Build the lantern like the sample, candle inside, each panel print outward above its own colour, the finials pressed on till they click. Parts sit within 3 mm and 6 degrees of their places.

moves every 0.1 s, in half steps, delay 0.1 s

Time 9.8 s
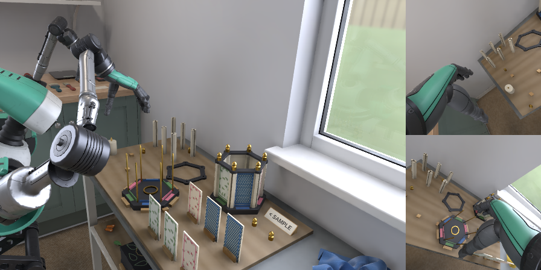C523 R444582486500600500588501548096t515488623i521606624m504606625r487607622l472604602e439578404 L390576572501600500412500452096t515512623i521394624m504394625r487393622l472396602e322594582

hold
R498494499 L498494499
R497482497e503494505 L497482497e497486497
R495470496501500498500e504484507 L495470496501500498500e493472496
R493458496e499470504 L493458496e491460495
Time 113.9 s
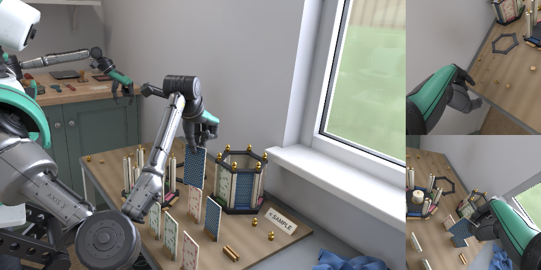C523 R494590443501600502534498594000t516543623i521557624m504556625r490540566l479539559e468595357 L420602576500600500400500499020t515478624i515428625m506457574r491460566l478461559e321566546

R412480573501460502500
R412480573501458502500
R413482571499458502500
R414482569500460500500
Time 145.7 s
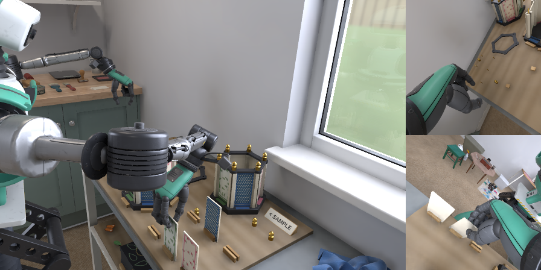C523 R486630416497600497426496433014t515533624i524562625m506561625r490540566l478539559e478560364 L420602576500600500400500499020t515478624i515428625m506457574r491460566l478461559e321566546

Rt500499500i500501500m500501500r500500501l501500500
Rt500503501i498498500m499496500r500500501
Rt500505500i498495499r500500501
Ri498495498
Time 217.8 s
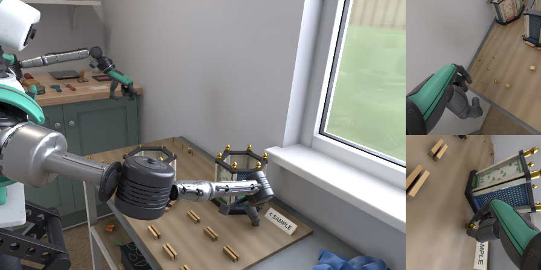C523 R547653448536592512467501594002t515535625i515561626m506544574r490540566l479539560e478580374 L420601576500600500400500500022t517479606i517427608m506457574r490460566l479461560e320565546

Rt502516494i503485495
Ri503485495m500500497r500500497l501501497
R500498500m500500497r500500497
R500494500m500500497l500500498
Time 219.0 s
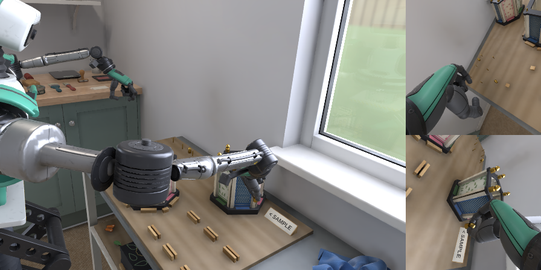C523 R545629449536592512467501594000t515537624i517560625m506544564r490541557l478541552e479568367 L420601576500600500400500500022t517479606i517427608m506457574r490460566l479461560e321565546

R465406521m500501499r500501499l500501499
R450414529
R433436537500500500500
R423454544
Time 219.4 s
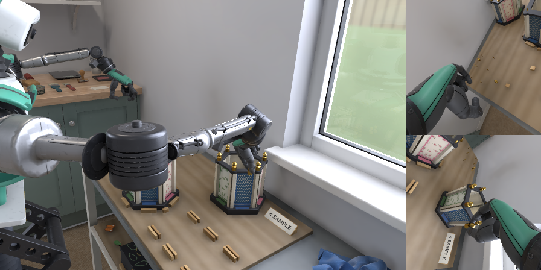C523 R538609453536592512467501594000t515537624i517560625m506545562r490542556l478542551e477558364 L420601576500600500400500500022t517479606i517427608m506457574r490460566l479461560e320565546

R413476550502500501500e493472490
R408490551
R404500551502500501500
R403504553t503515495r500501500
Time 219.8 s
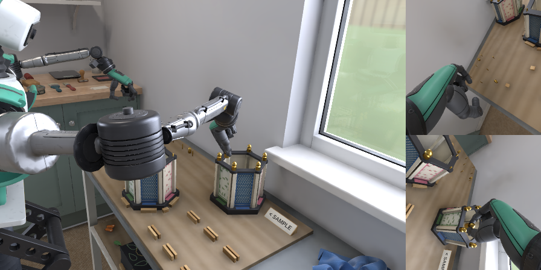C523 R520603463537592512467501594000t515537624i517560625m506545562r490542556l478542551e476553362 L420601576500600500400500500022t517479606i517427608m506457574r490460566l479461560e320565546

R403508553502500501500
R405508556e504476528
R405508554e503472534
R408508551e503474540
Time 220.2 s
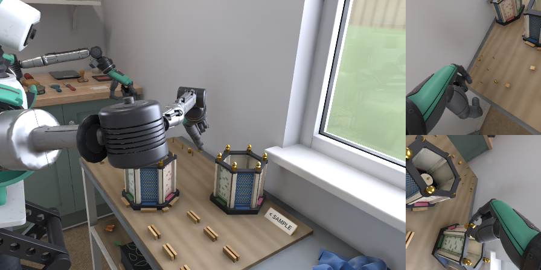C523 R500604474537592512467500595000t516537624i517560625m506545562r490543556l478542551e477549366 L420601576500600500400500500022t517479606i517427608m506457574r490460566l479461560e320565546

R421512542502500501500e502478538
R439514532e502486530
R463512521
R483510510
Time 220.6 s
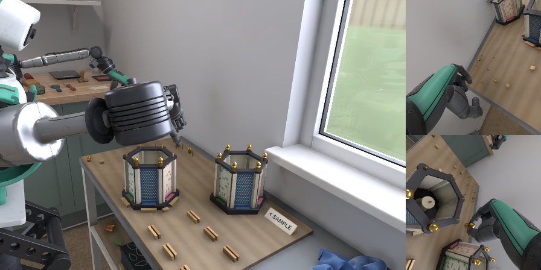C523 R483607484537592513468500595000t516537624i517560625m506545562r490543556l478542551e477544375 L420601576500600500400500500022t517479606i517427608m506457574r490460566l479461560e320565546

R493506502
hold
hold
R500500500
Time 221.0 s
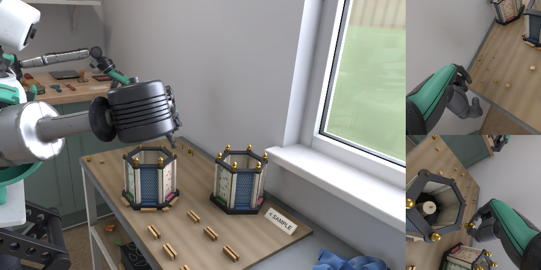C523 R481608485537592513468500595000t516537624i517560625m506545562r490543556l478542551e477545376 L420601576500600500400500500022t517479606i517427608m506457574r490460566l479461560e320565546

hold
R501506498504500501500
R501514498505500504500
R499520496505500504500
R501522496505500504500
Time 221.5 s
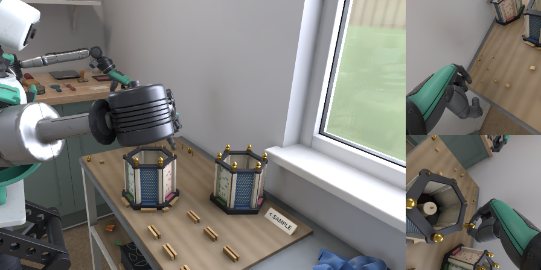C523 R481610485535592515468497595000t516537624i517560625m506545562r490543556l478542551e477546375 L420601576500600500400500500022t517479606i517427608m506457574r490460566l479461560e320565546

R501518498
R500514500502500501500
Rt503514495i501485494
hold
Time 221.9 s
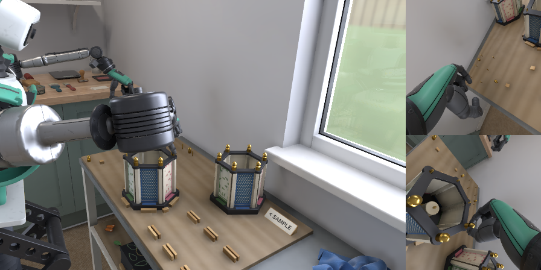C523 R481614484534592517468495594000t516537624i517560625m506545562r490543556l478542551e478548374 L420601576500600500400500500022t517479606i517427608m506457574r490460566l479461560e320565546

hold
hold
hold
hold
hold
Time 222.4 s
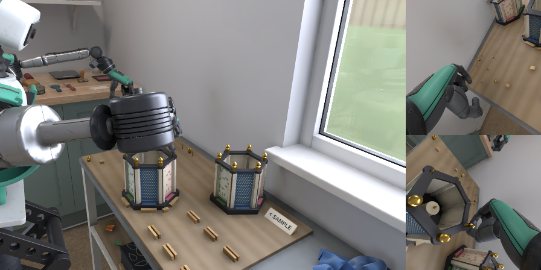C523 R481614484534592517468495595000t517537624i516559625m506545562r490543556l478542551e478549374 L420601576500600500400500500022t517479606i517427608m506457574r490460566l479461560e320565546

Rt503523490i504478490m500500501l500499501
R500502500t504531485i506471485
R498508499t504532485i506470485
R498512499i503469484l501500500
R498512499t505531485i505470485
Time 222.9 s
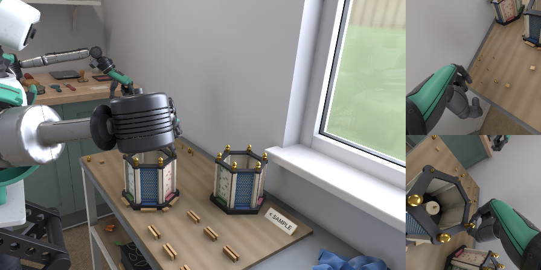C523 R481615484534592517468495594000t516538624i516559625m506545563r490543556l478541552e478549374 L420601576500600500400500500022t517479606i517427608m506457574r490460566l479461560e320565546

R500516500
R500518500500500500500
R500520500
hold
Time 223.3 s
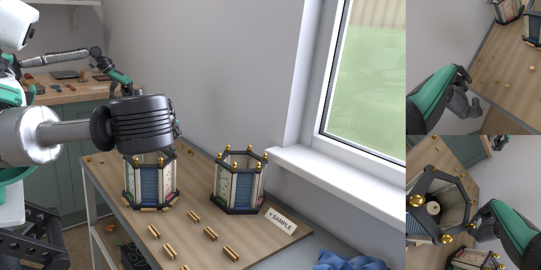C523 R481615484535592518468494594000t514538624i516559625m506545563r490543556l478542551e478549374 L420601576500600500400500500022t517479606i517427608m506457574r490460566l479461560e320565546

hold
hold
Lt500501504i499497506
Lt501510513i498487514
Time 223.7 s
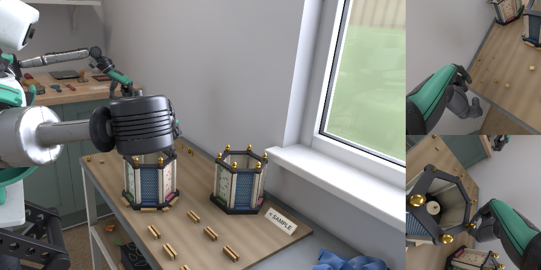C523 R481615484535592518468494594000t514538624i516559625m506545563r490543556l478542551e478550374 L420601576500600500400500500023t517479607i516427609m506457574r490460566l479461560e320565546

Lt502522518i498475516
Rt508531484m500500499 Lt501528513i500472509
Lt499523505
Lt497512500i501492499
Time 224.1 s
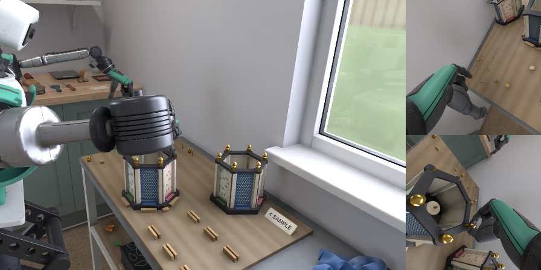C523 R481615484535592518468494594000t514538624i516559625m506545563r490543556l478542551e478550374 L420601576500600500400500500065t518507624i515396624m506457574r490460566l479461560e320565546

Lt497506499
hold
hold
R499516502t506524490i504477490 L504504501t500498501i500503501
R499514502t502508497i501492497 L504508501500502500500t500492502i500508502
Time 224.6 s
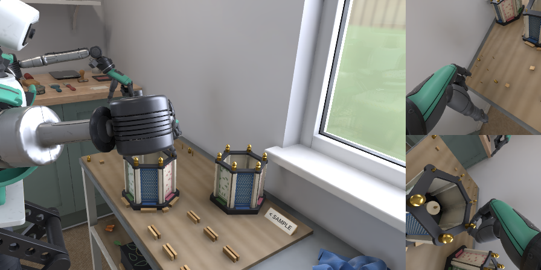C523 R481615484535592518468494594000t514538624i516559625m507545562r490543556l478542551e478550374 L420601576500600500400500500072t515512623i515394624m506457574r490460566l479461560e320565546

R500510500t500499500i500501500 L508514500500504500500t500487501i500512501
R500506500t500499500i499501500 L511520499500506500500t500487501i500515501
R500496500t501499500i500502500 L514526496500510500500i500511500
R501484498t501499500i500502500e497484497 L516530494500512500500i500512500
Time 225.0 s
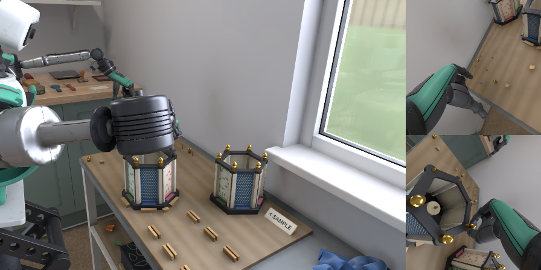C523 R481615484535592518468494594002t514535624i516561625m507545562r490543556l478542551e478550374 L421604575500600500400500502055t515501625i515407625m506457574r490460566l479461560e321565546

R505468491499502502500t501494500i500506500m500500502r500499501l500499501 L521536493500514500500t500498498i500511500
R510456478499506502500t500489500i499509500r500500503l500499504 L523542492500514500500t500493499i500511500
R522456454496512505500t500491500i499507500m500499507r500498506l500499503 L524544490500516500500t500490500i500512500
R531462434496516507500t500495500i499503500m500500506r500499503l501499506 L524548490500518500500t500489500i500511500
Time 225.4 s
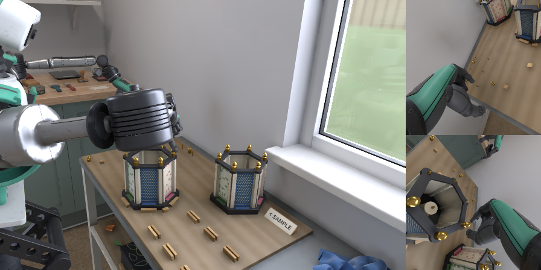C523 R482610482534592517470494595011t515530624i516566625m506545564r490542557l478541552e477547371 L425611574500600500401500512041t515495625i515421626m506457574r490460566l479461560e325564548

R541474416495522509500i500499500m500500506r500497504 L526548491500518500500t500489500i500505500
R546486405497526512500m500500503r500498504e472508417 L526548491500516500500t500490500i500504500
R548492399497528512500l500500502e467512420 L524548490500516500500t500490500
R548494399495526511500m500500502e464520421 L524548490501518498500t501496499i501509498l500500499e537494511
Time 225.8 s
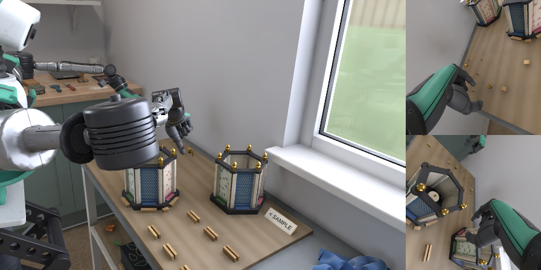C523 R490604466530595510484495599017t515525624i515569625m507545570r490540563l479540558e473547356 L431621573499600500403499524023t515481625i515430626m506457574r490460566l479461560e332563551

R548498399497526512500m500500502r500501501l500499501e463526425 L523550492501518498500t500499500i500501500l500499500e542494512
R550496398497528512500r500501501 L524548495501516498500t500497499i500502499
R548496397497528512500m500500502 L521548492500514500500t501487497i501509497m500500498r500500498l500499499
R548496397499528512500 L521544492500514500500t499499500i499498500m500500501r500500501l501500500
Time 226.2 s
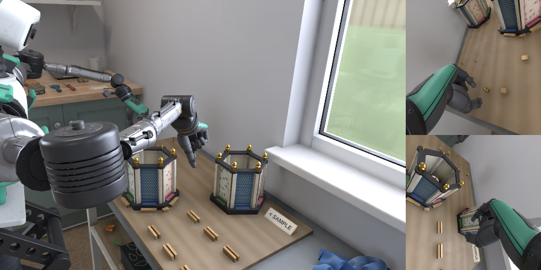C523 R500603442522597502507496600016t515525624i515569625m507544572r490540565l479539560e462554336 L437633571500600501407500538015t515476624i516434625m506457574r490460566l479461560e342562553

R548496397499526512500 L516540494500512500500t500498500i500501500m500500501r500500501
R548496397499526512500m500499501 L514536496498510499500t499505502i499492502l500501501
R548496397499528512500 L512528495498506499500
R546496397501528513500 L507522496501504498500
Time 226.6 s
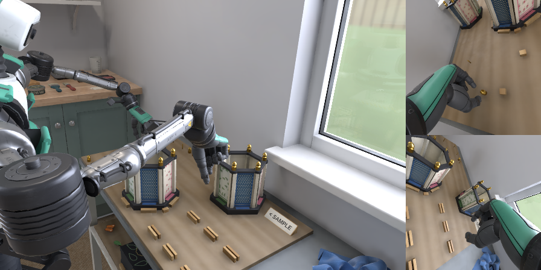C523 R509602423515599500523497597016t515525624i515569625m507544574r490540566l479539560e455559329 L440641570500600500411500545012t515472624i516435625m506457574r490460566l479461560e348564554

R546496397501526511500 L504516499502504499500t500501500
R546496399501526511500 L502510499
R544496406501524511500
R538496419502522509500
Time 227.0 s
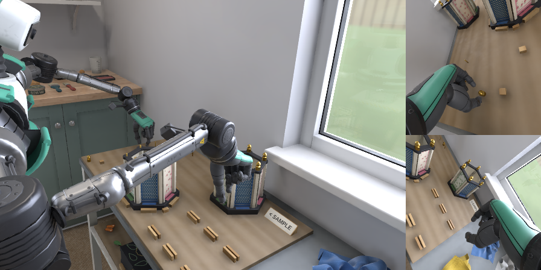C523 R518602402506600499542499591016t515525624i515569625m507543574r490540566l479539560e448564323 L441644569500600501412500547015t515474624i515432625m506457575r490460566l478461560e350565554

R527498441502516507500
R517498461501510504500
R507498481
hold
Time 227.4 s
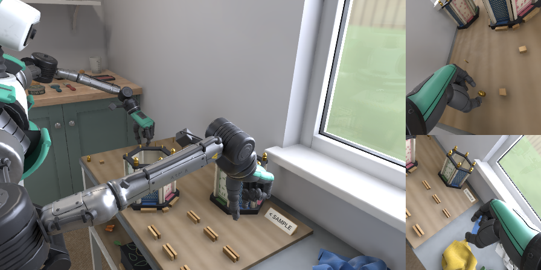C523 R524601388500600500553500585016t515525624i515569625m507543574r490540566l479539560e445565321 L441644569500600501412500547016t515475624i515432625m506457575r490460566l478461560e350565554

hold
hold
L500500500
hold
R499500502
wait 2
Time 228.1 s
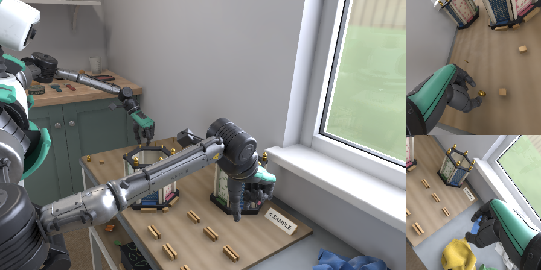C523 R524601388500600500553500585016t515525624i515569625m507543574r490540566l479539560e445565321 L441644569500600501412500547016t515475624i515432625m506457575r490460566l478461560e350565554

R500500500
hold
L500502500t500497500i499502500
R500500500 L500516500t500495500i500504500
L500530500498502499500t500495500i500504500
L499536502t500495500i500505500
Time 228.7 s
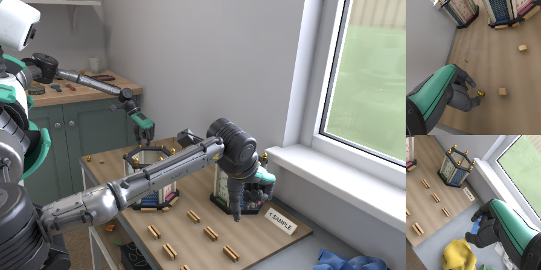C523 R524601388500600500553500585016t515525624i515569625m507543574r490540566l479539560e446565321 L441647569500600501412500547011t515471624i515434625m506457575r490460566l478461560e351566554

L499530502500500500500t500496500i500505500
L500516500t500496500i500505500
Lt500496500i501505500
Lt500496500i501505500
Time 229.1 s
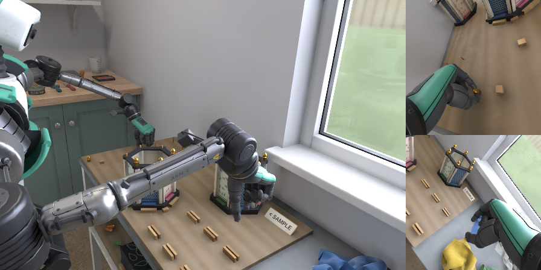C523 R524601388500600500553500585016t515525624i515569625m507543574r490540566l479539560e446565321 L441652570500600500412500548004t515467624i515439626m506457575r490460566l478461560e353568554

Lt500498499i500503499
Lt501492497i501508497m500500498r500500498l501499498
Lt501486495i502513495m500500497r500500497
Lt502484495i503515495l501499497
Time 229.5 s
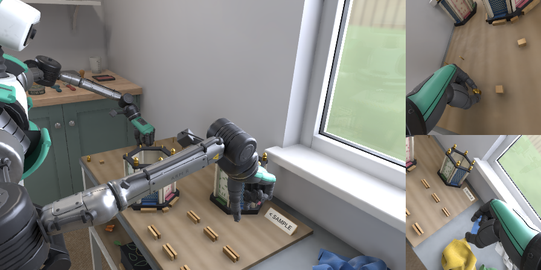C523 R524601388500600500553500585016t515525624i515569625m507543574r490540566l479539560e446565321 L441652569500600500412500548002t515466624i516441625m506456574r490460565l479461559e353568554

Lt501485495m500500497r500500497l501500497
Lm500500497r500500497
L500498500m500500497r500500497l500500498
L501494498i501515494m500500497r500500497l500500498
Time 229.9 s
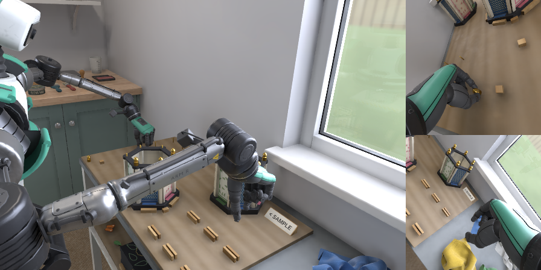C523 R524601388500600500553500585016t515525624i515569625m507543574r490540566l479539560e446565321 L441652569500600500412500548000t515464624i517442626m506456570r490460562l479460556e353568554

L501480490
L502466478t502486495m500500497r500499497l500499498
L506452458
L510442436
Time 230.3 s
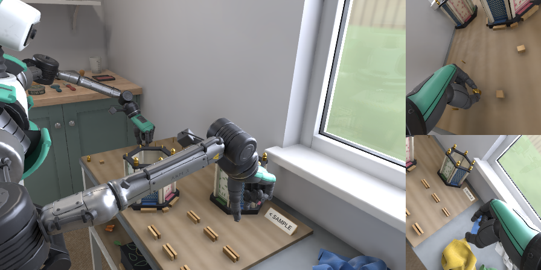C523 R524601388500600500553500585016t515525624i515569625m507543574r490540566l479539560e446565321 L442647566500600500412500548001t515465624i516442625m506456567r490459559l479460553e351567554

L513438418m500500497r499499498l500499498e480472498
L512438408
L513438404
L513440404m500499498r500499499
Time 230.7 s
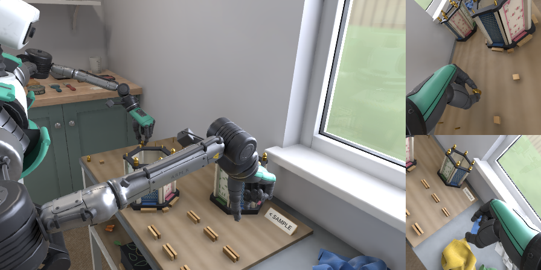C523 R524601388500600500553500585016t515525624i515569625m507543574r490540566l479539560e445564321 L445634549500600501412500548001t515465624i516442625m506456564r490458557l478459551e346562553

L515438404
L515438404e510472501
L513438404
L513438404
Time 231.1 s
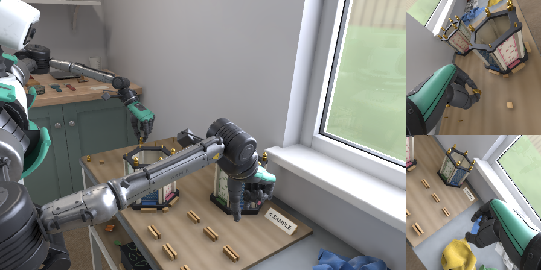C523 R524601388500600500553500585016t515525624i515569625m507543574r490540566l479539560e445565321 L448621529500600501412500548001t515465624i516442625m507455562r490458556l478459551e346557553

L513438404
L514444408
L511456420e535464493
L510470436
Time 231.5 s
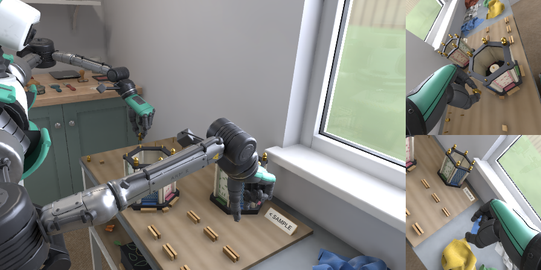C523 R524601388500600500553500585016t515525624i515569625m507543574r490540566l479539560e446565321 L451609509500600501412500548001t515465624i516442625m507455562r490458556l478459551e352551553

L505488460
L502498480
hold
L500500500498500499500
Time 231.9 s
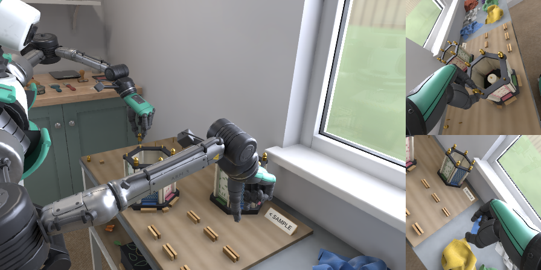C523 R524601388500600500553500585016t515525624i515569625m507543574r490540566l479539560e446565321 L452607501500600500412500548001t515465624i516442625m507455562r490458556l478459551e357547551

hold
hold
L498506499499500498500
L498514501496500493500
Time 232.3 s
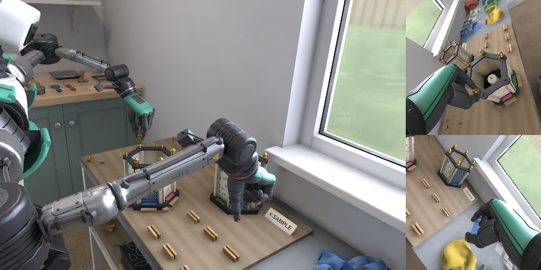C523 R524601388500600500553500585016t515525624i515569625m507543574r490540566l479539560e446565321 L452607501501600499412501548001t515465624i516442625m507455562r490458556l478459551e357548552

L498520501496500491500
L498522501496500493500
L499518502
L500512500
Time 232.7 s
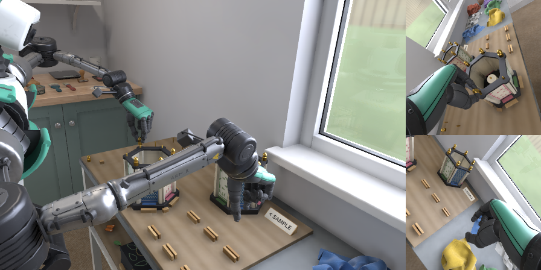C523 R524601388500600500553500585016t515525624i515569625m507543574r490540566l479539560e446565321 L452612501506600496412507547001t515465624i516442625m507455562r490458556l478459551e355551552

L500506500
hold
hold
hold
L500500500t503477491i504522490m500500501
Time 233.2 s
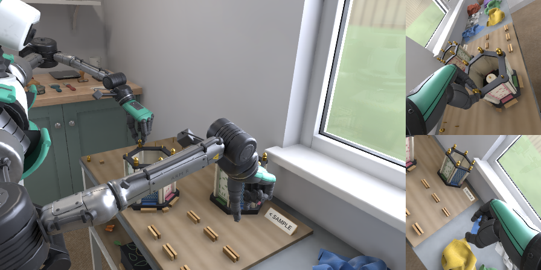C523 R524601388500600500553500585016t515525624i515569625m507543574r490540566l479539560e445565321 L452612501506600497412507547001t515465624i516442625m507455562r490458556l478459551e355551552

L500504500501500498500t504470486i506529485
L500508500t504469485i506530484r500499500
L498512499i505531483
L498514499
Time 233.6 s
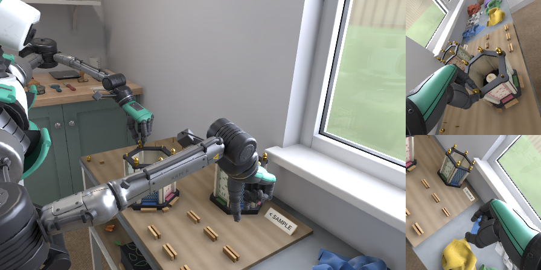C523 R524601388500600500553500585016t515525624i515569625m507543574r490540566l479539560e446565321 L452613501507600497412507547000t515464624i516442625m507455563r490457556l478459551e355551552

L498518499502500501500
L500520500
L500522500
hold
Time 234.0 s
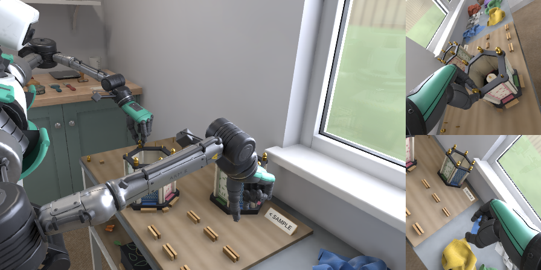C523 R524601388500600500553500585016t515525624i515569625m507543574r490540566l479539560e446565321 L452613501508600498412508547000t515463623i516443625m507455563r490457556l478459551e355551553

hold
L498522501
hold
L498524501
L498526501
L498528501
L498530501
hold
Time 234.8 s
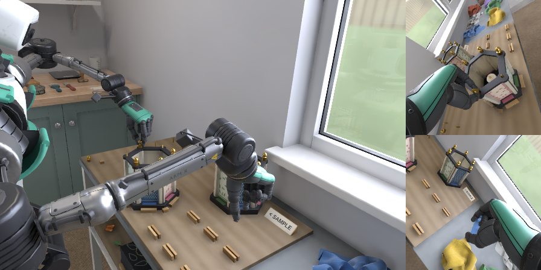C523 R524601388500600500553500585016t515525624i515569625m507543574r490540566l479539560e446565321 L452614501508600498412508547000t515463623i516443625m507455563r490457556l478459551e355552553

hold
L498526501t503476490i504523489
L498524501t501492497i501508497
L498518501t500501500i499500500
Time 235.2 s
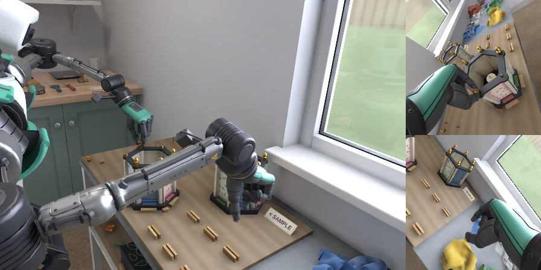C523 R524601388500600500553500585016t515525624i515569625m507543574r490540566l479539560e446565321 L452614501508600498412508547000t515464623i517442625m507455563r490457556l478459551e355552553

L498512499t500502500i499499500
L500498500t500502500i500499500e502494499
L498480501t500502500e497488497
L490464505500504500500t501505500i500496499m500501502r500501501l500501501e482488499
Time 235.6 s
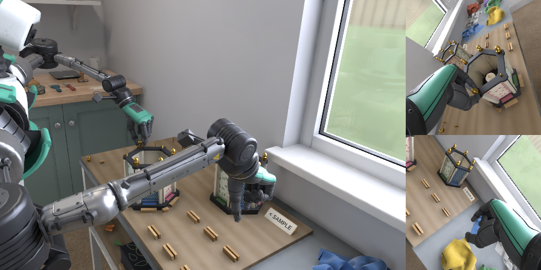C523 R525601388500600500553500585016t515525624i515569625m507543574r490540566l479539560e446565321 L452613501507600498412507548005t514467623i516439625m507455563r490457556l478459551e355551552

L480458513500508500500t500507501i499493500m500500502r500500503l501502503
L465462527500516500500t501506501i500493500m500501507r500501504l500502505
L447480539501524502500i499496500m500500505r500503505l500501503
L434504550501532502500t501502500i500499500r500503504l500500502
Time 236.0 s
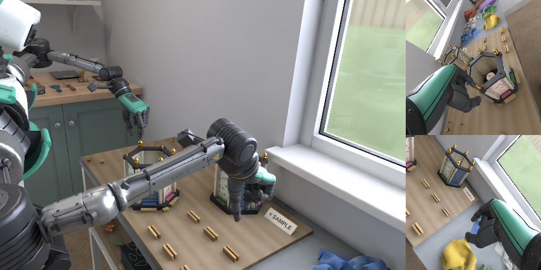C523 R524601388500600500553500585016t515525624i515569625m507543574r490540566l479539560e446565321 L446606505507600497417507555014t515473624i515431625m507456568r490458560l478461555e349551552

L424526553501536504500t500501500m500500502r500502504l501500502
L421544556501536504500m500500502r500500502
L421550556501538502500r500500502l500500502
L421554556503538503500m500500502r500500502l500500502
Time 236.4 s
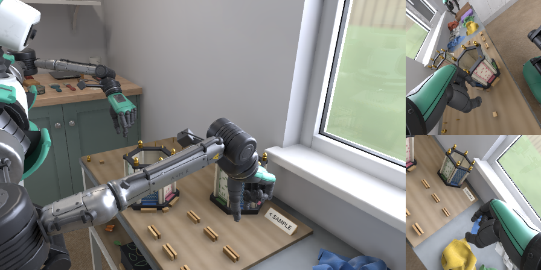C523 R524601388500600500553500585016t515525624i515569625m507543574r490540566l479539560e446565321 L431612516504600497433505574016t515474624i515431625m507456571r490460564l479461557e334560551

L421554556503538505500m500500502
L419554556503538505500r500499501l500500502
L419554556503536503500m499500502r500499501
L421554558503536503500
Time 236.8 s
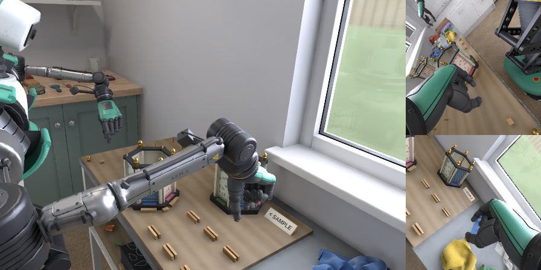C523 R524601388500600500553500585016t515525624i515569625m507543574r490540566l479539560e446565321 L414623528503600498455503589016t515475624i515431625m507456573r490460566l478461559e324566548

L421554556503538503500
L424554555503536503500m500500501
L427556552503534503500
L440554541503528503500
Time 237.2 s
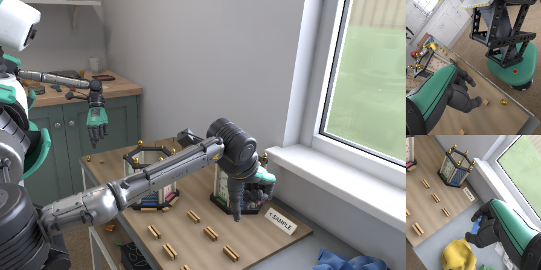C523 R524601388500600500553500585016t515525624i515569625m507543574r490540566l479539560e446565321 L398634539502600500479501598016t515475624i515431625m506456574r490460566l478461560e318568545

L456548529501520502500
L476538518501512502500
L490526507
L498512501
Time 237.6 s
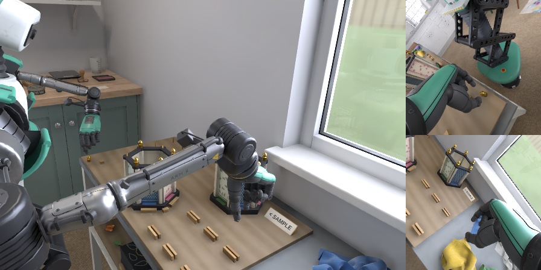C523 R524601388500600500553500585016t515525624i515569625m507543574r490540566l479539560e446565321 L390644544501600500492500600016t515475624i515431625m506457574r490460566l478461560e318568545

hold
hold
L500518500t500498500i500502500
L501534498t500495500i500504500
